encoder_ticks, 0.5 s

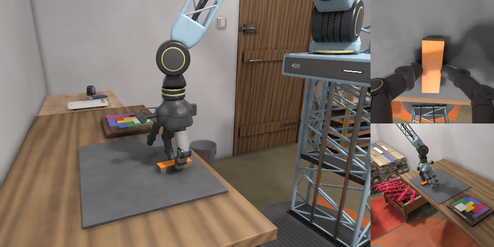R joints -18 50 -23 106 31 30 68, 699 1 35, -1 -4 -100, -4 -100 4, 27, tips 0 -27 176, 30 121 160, 0 23 177, -30 122 159. Torso joints 580. Camera 989 606 357, -45 -84 -31, -88 48 -2
1838,2618,1790,3255,2399,2395,2826,27,0,-27,176,30,121,160,0,23,177,-30,122,159,580

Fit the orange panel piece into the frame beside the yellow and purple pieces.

1832,2605,1782,3257,2393,2406,2831,11,0,-16,173,30,106,170,0,9,173,-30,108,170,580
